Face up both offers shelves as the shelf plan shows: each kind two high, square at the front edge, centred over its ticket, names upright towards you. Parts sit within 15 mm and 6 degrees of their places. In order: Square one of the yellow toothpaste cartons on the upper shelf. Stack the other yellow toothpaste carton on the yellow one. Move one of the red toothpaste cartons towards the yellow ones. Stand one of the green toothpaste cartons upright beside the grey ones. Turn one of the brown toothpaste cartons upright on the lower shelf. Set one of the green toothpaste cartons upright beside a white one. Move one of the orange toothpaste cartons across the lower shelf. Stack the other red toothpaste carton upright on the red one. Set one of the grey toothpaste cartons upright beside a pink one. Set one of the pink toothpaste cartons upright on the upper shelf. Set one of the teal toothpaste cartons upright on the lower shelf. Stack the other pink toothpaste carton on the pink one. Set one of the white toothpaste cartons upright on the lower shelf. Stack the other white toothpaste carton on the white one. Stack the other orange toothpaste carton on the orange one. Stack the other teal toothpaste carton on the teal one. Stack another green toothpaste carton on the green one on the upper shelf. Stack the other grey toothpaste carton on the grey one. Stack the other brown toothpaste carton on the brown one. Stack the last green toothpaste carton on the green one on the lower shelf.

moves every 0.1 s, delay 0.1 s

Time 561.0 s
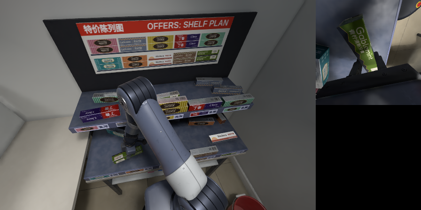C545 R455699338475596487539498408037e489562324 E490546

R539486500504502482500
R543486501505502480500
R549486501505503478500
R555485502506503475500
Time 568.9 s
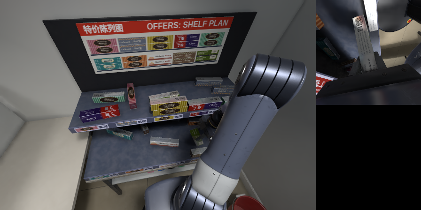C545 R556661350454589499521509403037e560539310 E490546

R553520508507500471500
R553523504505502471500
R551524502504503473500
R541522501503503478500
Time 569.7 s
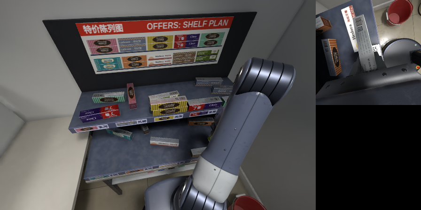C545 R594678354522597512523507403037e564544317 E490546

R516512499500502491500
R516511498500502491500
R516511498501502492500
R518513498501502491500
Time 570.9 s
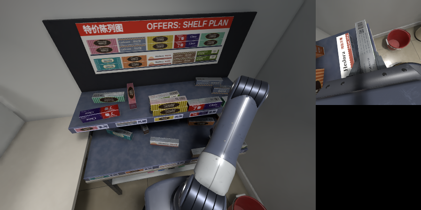C545 R618698353560579511518501402037e576568335 E490546

hold
R500499499
R501500500500500499500
R503505499500500498500
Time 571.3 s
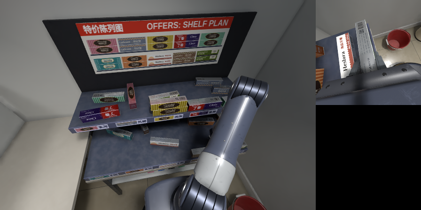C545 R618698353561579511518501402037e576568335 E490546

R505512499500500497500
R504514499500500497500
R500515499
R499511499
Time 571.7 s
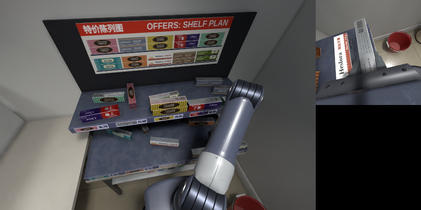C545 R620703353564576511518500402037e578574338 E490546

R500506499500500502518
hold
hold
hold
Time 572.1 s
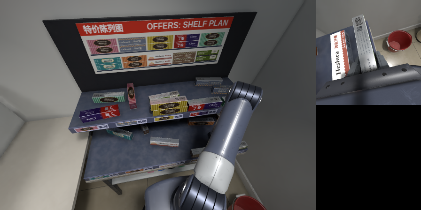C545 R620705353563576511518500402051e579576339 E490546

hold
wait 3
R499499500
R498499500
hold
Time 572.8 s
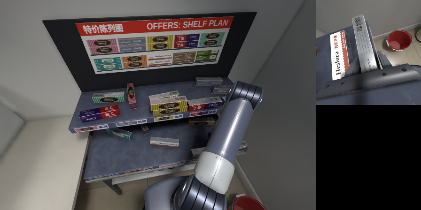C545 R620705353563577511518500402056e579576339 E490546

hold
hold
R495489498501501501500
R491479497501503503500
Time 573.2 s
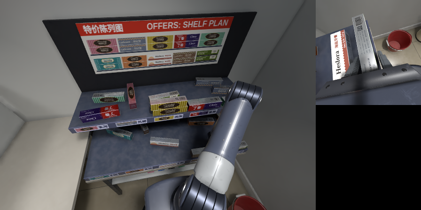C545 R619704353563577511517500402056e578576339 E490546

R492478497503507506500
R495482497504510509500
R497486498504510510500
R497489499505510510500
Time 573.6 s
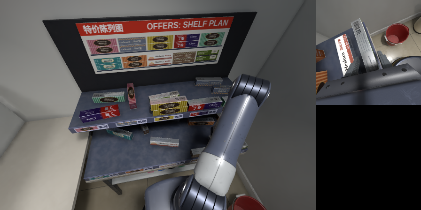C545 R617696352557582509508505400056e576566334 E490546

R497490500506512511500
R498491500506513511500
R498493502507514511500
R497495503507514511500
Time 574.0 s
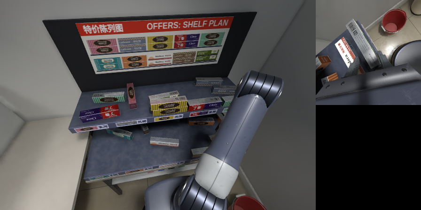C545 R615692352543590507486514402056e576559328 E490546

R497496503507514511500
R497496504508515510500
R497497505508516510500
R496499505508517511497
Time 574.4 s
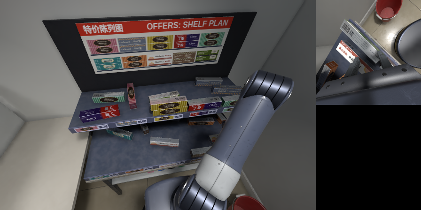C545 R614690354532594509466520408056e577556324 E490546

R496499506509519511500
R496500507510520511500
R496500508510521512500
R496500508511522512500
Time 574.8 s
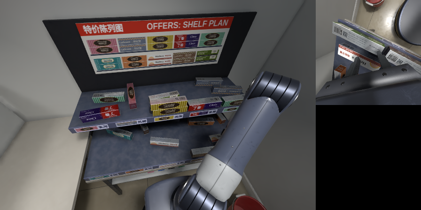C545 R612690357518597516435523428053e580556322 E490546

R496501509512523512500
R496501508511523512500
R497501509511523511500
R497501509511523510500
